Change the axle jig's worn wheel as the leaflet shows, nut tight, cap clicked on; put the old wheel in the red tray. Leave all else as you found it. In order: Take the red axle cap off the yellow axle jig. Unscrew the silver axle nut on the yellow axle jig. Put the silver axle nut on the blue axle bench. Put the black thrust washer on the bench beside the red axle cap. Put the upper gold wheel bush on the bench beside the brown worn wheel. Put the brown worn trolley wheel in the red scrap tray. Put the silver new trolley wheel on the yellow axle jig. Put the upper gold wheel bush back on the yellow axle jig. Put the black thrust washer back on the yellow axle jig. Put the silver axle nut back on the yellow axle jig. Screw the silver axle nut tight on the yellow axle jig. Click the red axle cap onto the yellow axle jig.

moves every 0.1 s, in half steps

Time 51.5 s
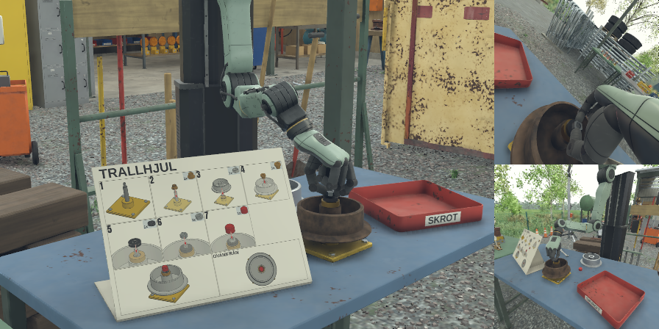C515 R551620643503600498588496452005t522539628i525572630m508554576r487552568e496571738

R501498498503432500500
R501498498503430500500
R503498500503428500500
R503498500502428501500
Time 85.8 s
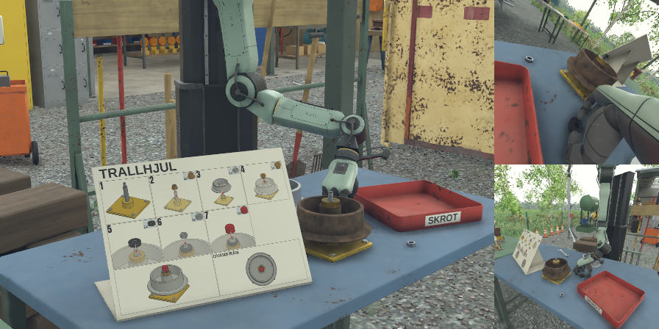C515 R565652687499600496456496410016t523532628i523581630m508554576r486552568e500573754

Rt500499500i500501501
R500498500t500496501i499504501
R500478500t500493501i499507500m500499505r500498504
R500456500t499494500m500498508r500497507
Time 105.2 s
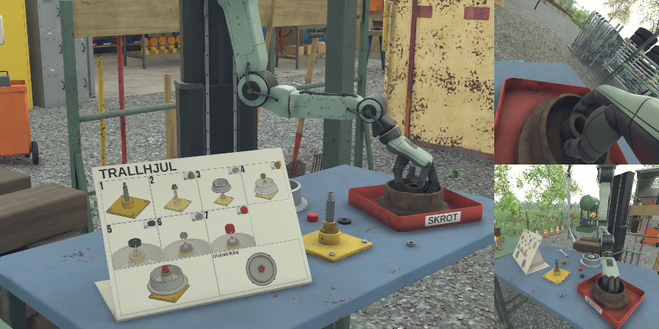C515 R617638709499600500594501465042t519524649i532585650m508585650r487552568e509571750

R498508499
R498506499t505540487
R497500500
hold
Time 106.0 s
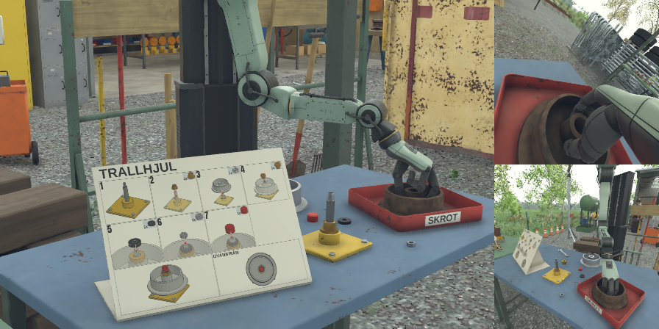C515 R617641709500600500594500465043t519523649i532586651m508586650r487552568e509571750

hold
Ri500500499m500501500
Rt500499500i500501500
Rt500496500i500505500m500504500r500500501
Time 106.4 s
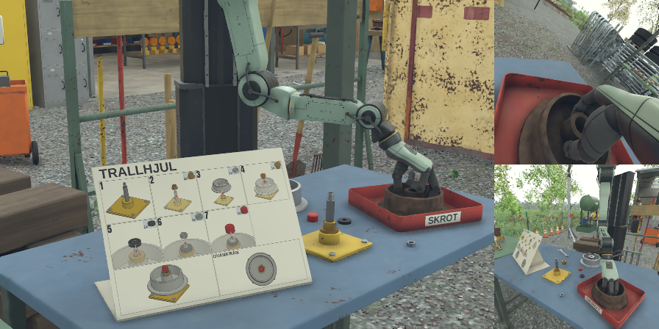C515 R617642709500600500594500465047t519522649i532588650m508588650r487552568e509571750

R499496502t501493500i499508500m500509500r500498505
R500476500t501493500i498511500m500513500r500499506
R500454500i499507500m500509500r500499506
R494440501500504500500i500502500m500502500r500499506
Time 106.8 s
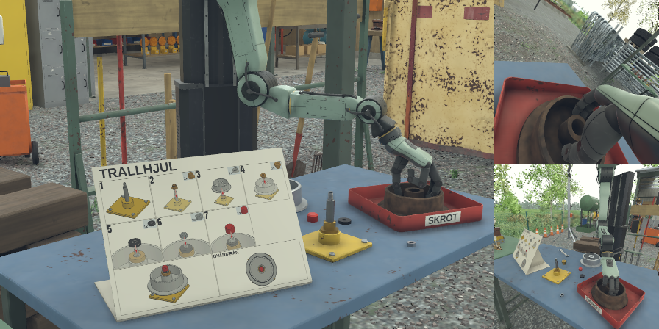C515 R616636709500600500594500465066t520515649i531598650m508600650r487551574e508571751

R486436505500510500500m500498500r500498505
R463452512500528500500m500497500r500498504
R441472518499546502500
R431488526500554503500t500501500
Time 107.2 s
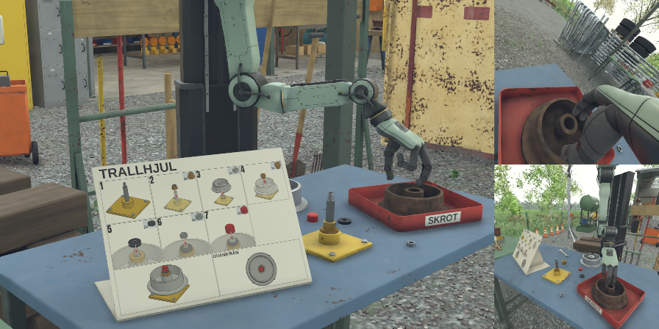C515 R609626712500600500584500446065t520514649i531598650m508598650r487548579e500573755

R428498526502556501500
R426502525500556500500
R424502525499558502500
R415502526500562503500
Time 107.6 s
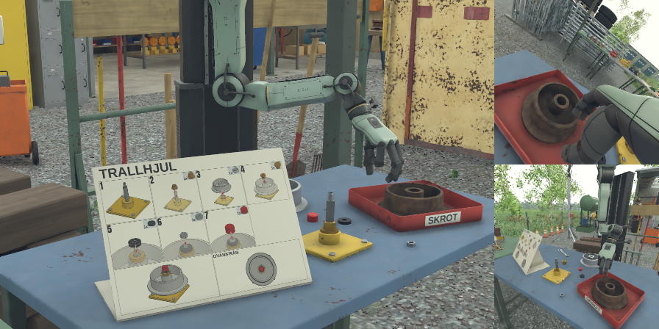C515 R592625717501600500553499415064t520515649i531598650m508598650r487548579e488573759

R405502526500560503500
R398504526500556503500
R394504525500550503500
R390504523500542503500
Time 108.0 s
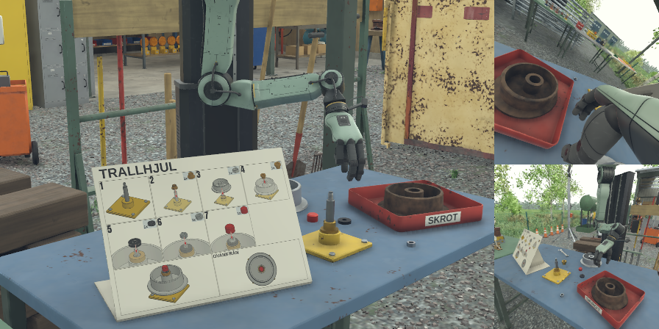C515 R570625722501600499513499401064t520515649i531598650m508598650r487548579e476572760

R386504519500534503500
R382502517500528503500
R380502517502522501500
R381504516502518501500
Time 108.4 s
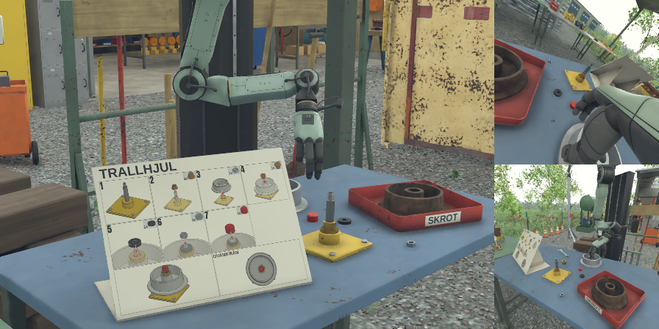C515 R545626726501600499491499400064t520515649i531598650m508598650r487548579e456568760

R385504514500518503500
R393502512500516503500
R417502510502512501500
R445500506502508501500
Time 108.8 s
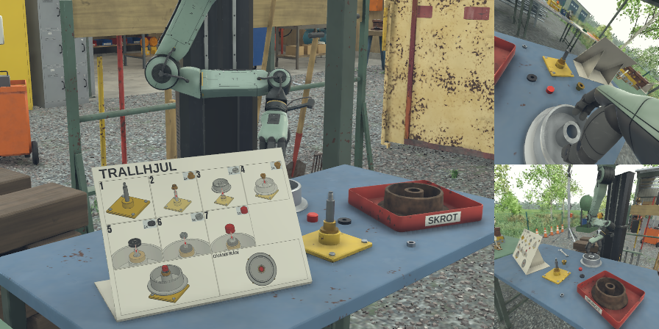C515 R522626728501600500479500402064t520515649i531598650m508598650r487548579e438559757

R472500504500504503500
hold
hold
hold
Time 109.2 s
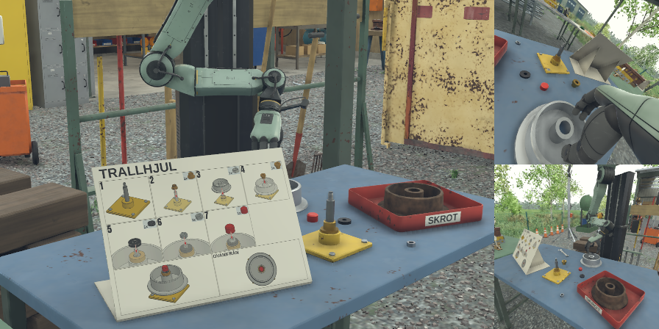C515 R518626729500600500478500403064t520515649i531598650m508598650r487548579e436558756

hold
hold
R500502500
R503502500
hold
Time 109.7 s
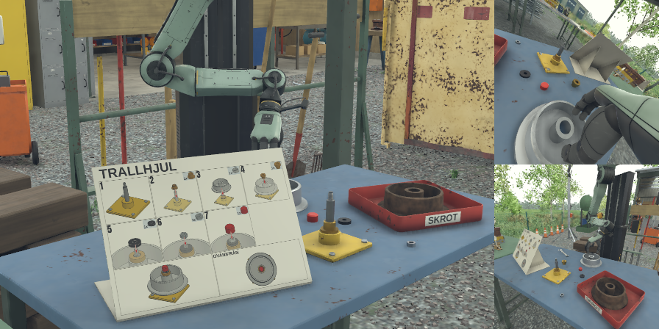C515 R518626729500600500478500403064t520515649i531598650m508598650r487548579e436558756

hold
hold
R503514492
R506530485
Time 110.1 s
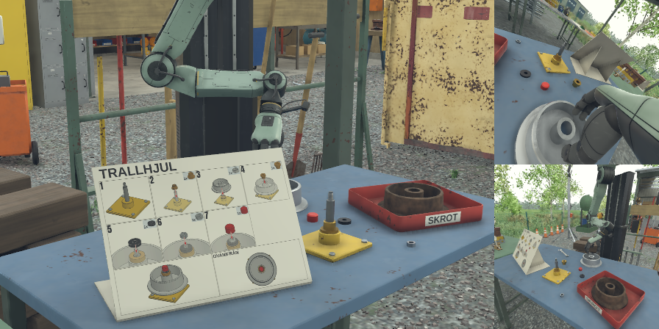C515 R519629728499600500478500403064t520515649i531598650m508598650r487548579e437558757

R508538483
R507538488
R503538492500500497500
R502536497
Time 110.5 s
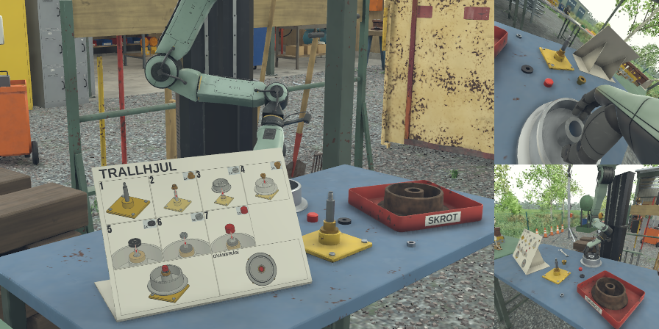C515 R520637725500600500478500403064t520515649i531598650m508598650r487548579e439560762

R501532498
R500526500500500500500
R500516500
Rm500501500
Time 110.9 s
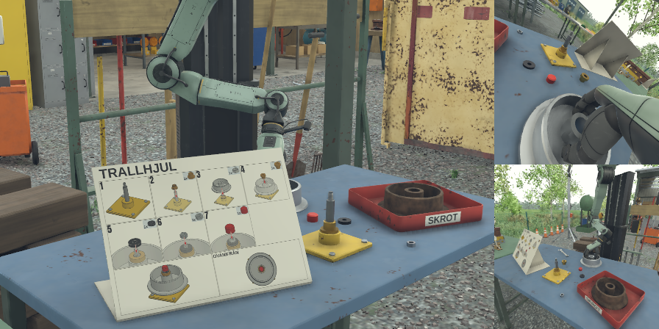C515 R520642725500600500478500403063t520515649i531598650m508596650r487548579e441560762

hold
Rm500502500
Rt500502500i499498500m500499500
R498500499t500505500i499495500m500495500
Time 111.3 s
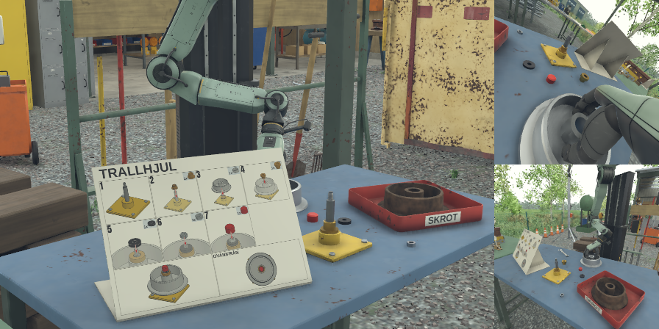C515 R520642725500600500478500403061t520516649i531597650m508596650r487548579e441560762

Ri500495500
Rt500505500i500495500m500495500
Rt500504500i500494500m500495500
Rt500504500i500494500m500495500
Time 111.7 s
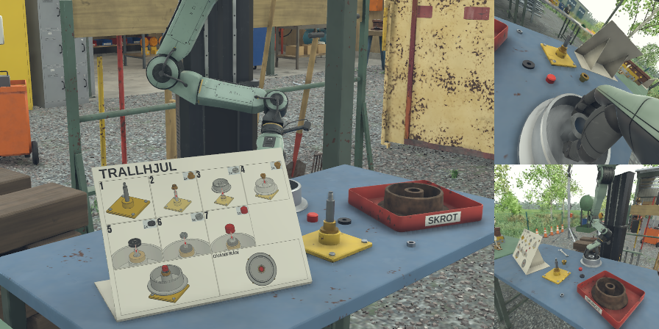C515 R520642725500600500478500403049t520521649i531589650m508589650r487548579e440560763

R500500500t500504500i500494500m500495500
Rt499500500i500498500m500499500
Rt501515497i499492498m500494498r500500499
Rt502530492i498485496m500487495r500500496
Rt504540487i498480494m499481493
Rm499482494r500500496
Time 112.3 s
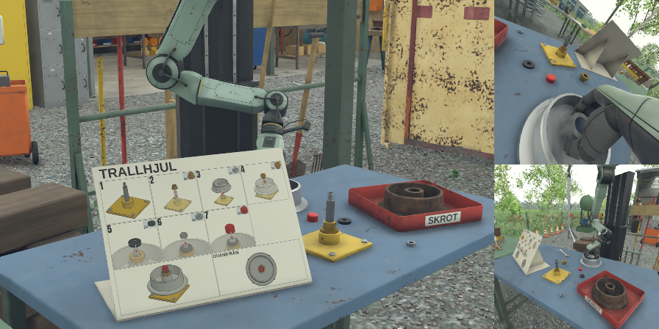C515 R520642725500600500478500403043t520525648i531586650m508586649r487548576e440560763

Rt504539487i498478494m499480493r500500497
Rr500500497
R500496500r500501497
R500482500
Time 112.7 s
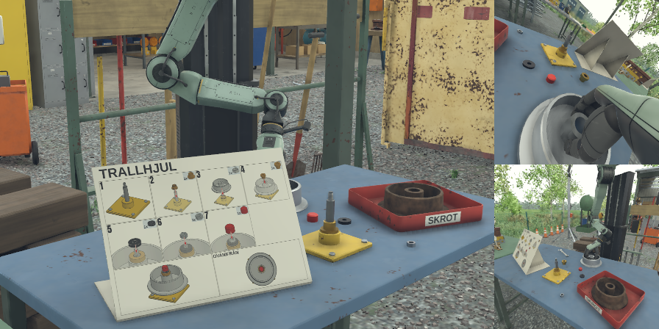C515 R520642725500600500478500403042t520525648i532586650m508586649r487549572e440560762

R504466498500502500500r500501497
R525454496500508500500
R546444495500516500500t504539487r500501497
R569450492500522500500
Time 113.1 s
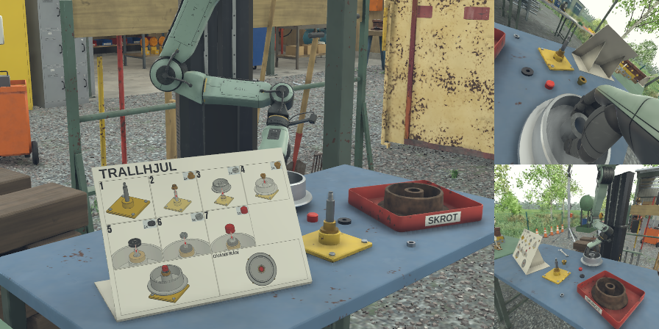C515 R525635725500600500472500404042t520525648i532586650m507586650r487550569e445563763

R583460490500526500500
R584462485500526500500r500502499
R576460479500522500500
R562458471500518500500
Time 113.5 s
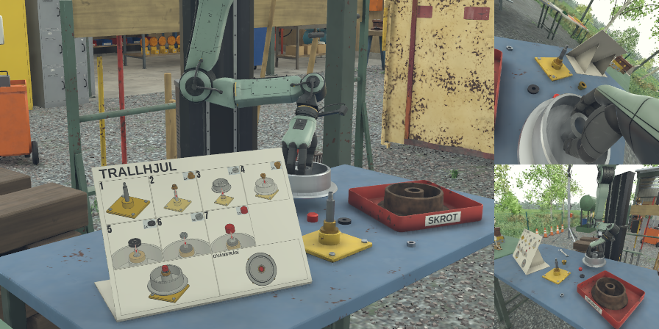C515 R542628721500600500454500411042t521525648i532586650m507586650r487552567e467571762

R549454464500516500500
R538448453498510499500
R529446444497506500500
R518444436
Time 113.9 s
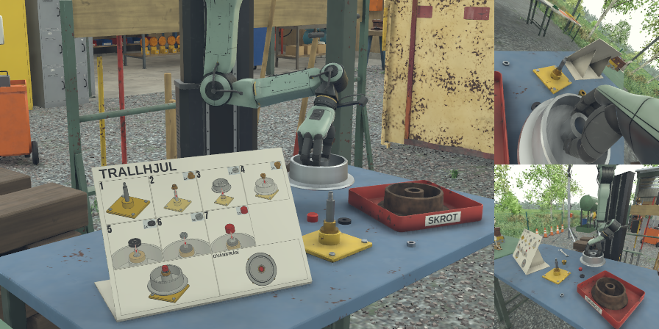C515 R551619711500600500446500416042t521525648i532585650m507586650r487552567e482573761

R512442431498498499500
R508440429
R508440429
R507442428497496500500
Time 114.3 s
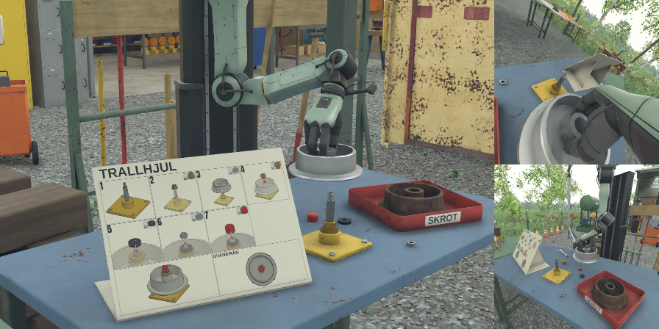C515 R554608695500600501447501415042t521525648i532586650m507586650r487552567e491573758

R506446425497492500500
R505452424497490500500
R500460423498486499500
R496468422498482499500
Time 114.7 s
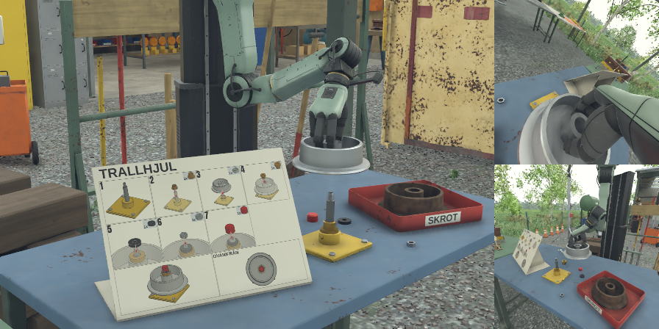C515 R555599678500600501454501411042t521525648i532586650m507585650r487552567e499573753

R493472420497478500500
R490478417497472500500
R488484416496470499500t502539487i496479494
R488488416497468498500
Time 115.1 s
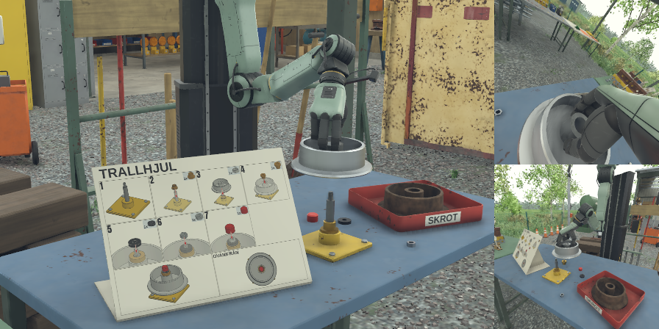C515 R553597660499600501472501404042t521525648i532586650m507585650r487552567e502572747

R487490418497468498500
R489496432496474499500
R493504452496480499500
R500512477
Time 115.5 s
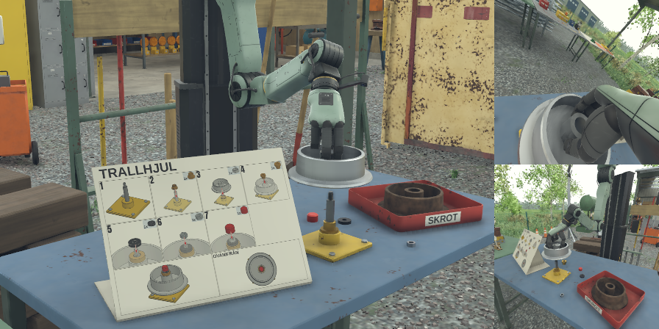C515 R551599644500600501492501400042t520525648i531586650m507586650r487552567e503571741

R501516496498496499500
R502508504
hold
hold
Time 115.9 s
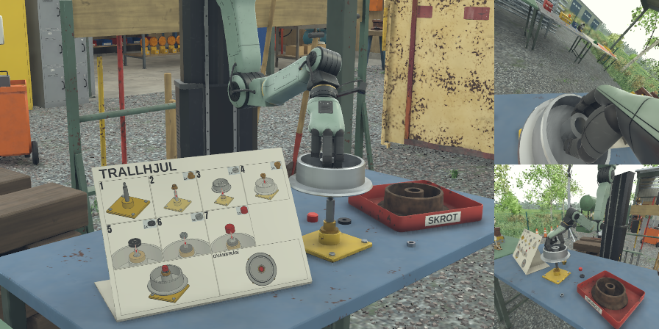C515 R551602643500600501494501400042t520525648i531586650m507586650r487552567e502571741

hold
hold
hold
R500488503
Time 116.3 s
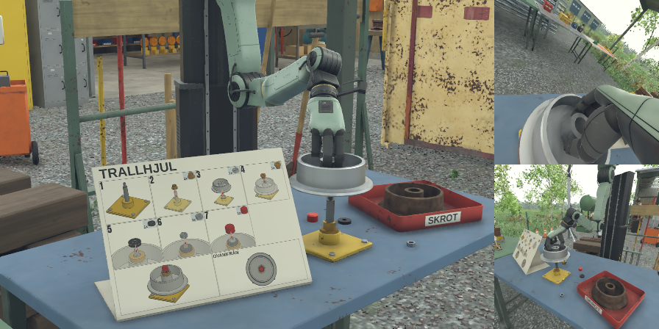C515 R551602643500600500494500400042t520525648i531586650m507586650r487552567e502571742

R500486503
R500486503t501539487
hold
hold
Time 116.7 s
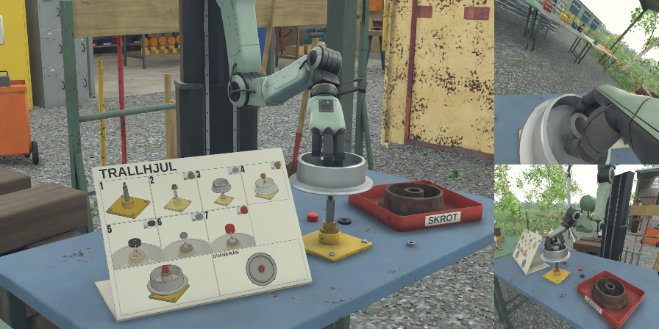C515 R551602644500600500494500400042t519525648i531586650m507586650r487552567e502571742

R500502503
R500516503
R500528503
R499532502
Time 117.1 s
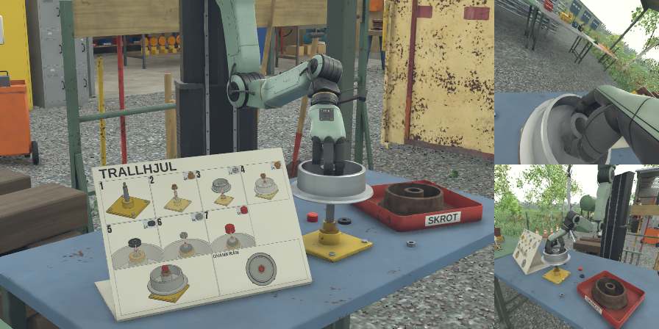C515 R551608644500600500494500400042t519525648i531586650m507586650r487552567e501571743

R498534503
R498536503
R499536502
R499534502
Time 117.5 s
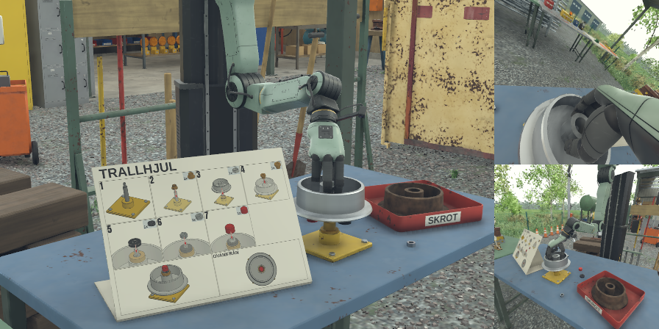C515 R551619644500600501494501400042t519525648i531586650m507586650r487552567e500572744

R499530502
R499526502
R499518502
R499512502
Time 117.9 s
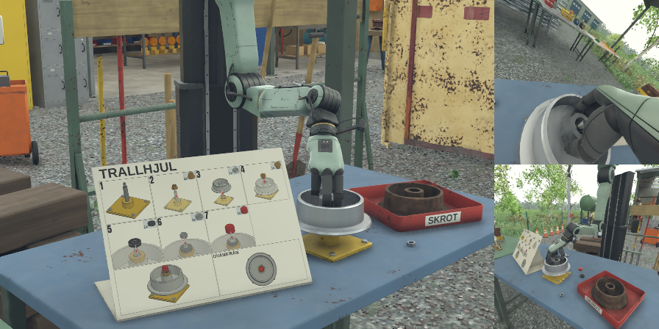C515 R551626644500600501494501400042t519525648i531586650m507586650r487552567e500572745

R499508502
R500510503
R500510503
R499508502
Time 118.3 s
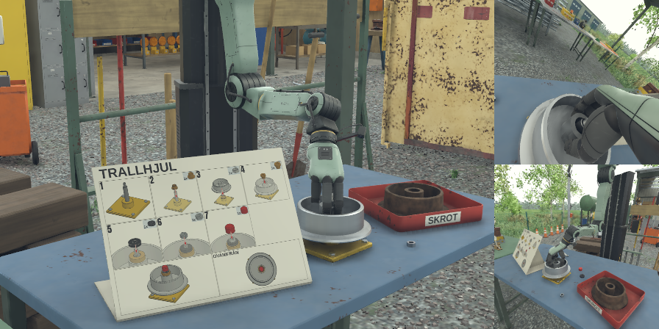C515 R551630644500600500494500400042t519525648i531585650m507586650r487552567e500572745

R499500502
hold
R499498502
hold
R499506502t502530492i498484496m501485495
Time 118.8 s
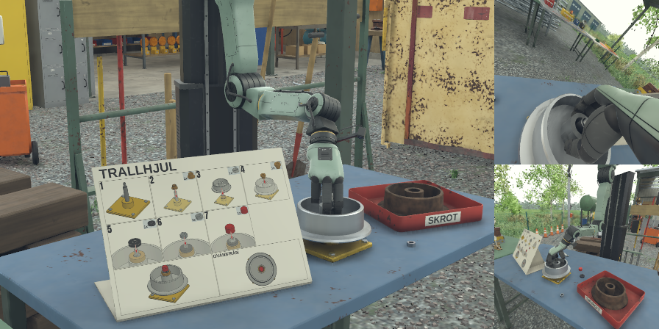C515 R551630644500600500494500400042t519525648i531585650m507586650r487552567e500572745

Rt501510498i499494499m501495498
Rt500499500i500501500m500501500
hold
Ri500501500m500501500
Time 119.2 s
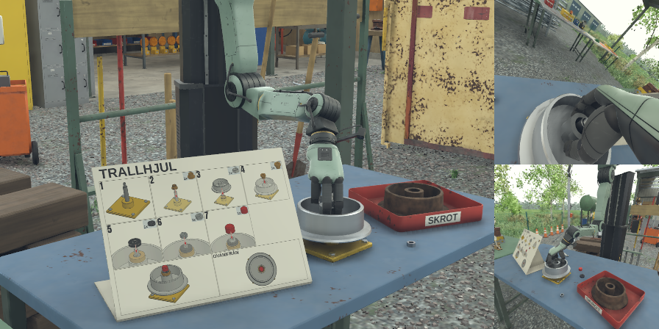C515 R551631644500600500494500400046t519522648i531587650m507587650r487552567e500572745

Rt500501500i500501500
Rt500498500i500503500m500503500
Rt500494500i499507500m500507500r500498503
R500498500t501492500i499510500m501510500r500497507
